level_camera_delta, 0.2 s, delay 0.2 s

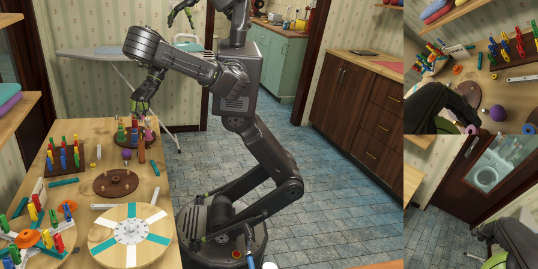R -92 231 1549, 0 100 0, -100 0 6, 96, tips 15 -12 123, 21 106 124, 4 106 125, -13 107 122, -28 104 102. L -210 486 1011, -1 100 -1, 60 1 80, 10, tips 14 -34 123, 24 -56 124, 7 -63 126, -10 -43 56, -22 -42 51. Base. Camera 1437, 3 49 87, 100 -5 0

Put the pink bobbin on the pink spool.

R500500500 L507528578500515499490t500492497i499500500m499508497r500500500l501501500 B500500500
